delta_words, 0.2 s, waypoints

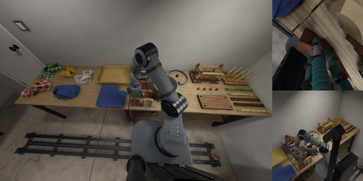R -9 786 411, 0 99 -11, 5 11 99, 32. Base. Camera 900, 0 84 54, 100 0 0

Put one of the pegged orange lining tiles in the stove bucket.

R up 2 away 1 cw 1 close 32 B500500500
